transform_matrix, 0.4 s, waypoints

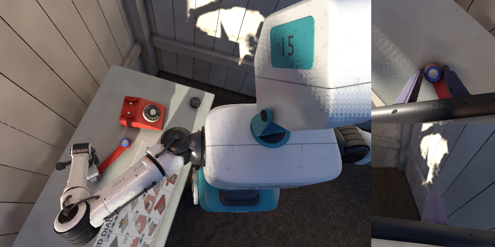R 509 -454 116, 75 45 -49, 61 -75 25, 0. L 36 650 51, -16 25 -96, 84 54 0, 54. Base. Camera -117 214 1058, 36 0 -93, -2 -100 -1
right matrix: 0.255 0.611 0.750 0.509 0.483 -0.752 0.448 -0.454 0.838 0.248 -0.487 0.116; gripper: 0.000
left matrix: -0.515 0.843 -0.155 0.036 0.805 0.538 0.249 0.650 0.294 0.003 -0.956 0.051; gripper: 0.054
base: 0.000 0.000 0.000

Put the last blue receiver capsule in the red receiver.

right matrix: 0.254 0.611 0.750 0.509 0.482 -0.752 0.450 -0.454 0.838 0.247 -0.486 0.115
left matrix: -0.514 0.843 -0.156 0.033 0.806 0.537 0.248 0.654 0.293 0.002 -0.956 0.065
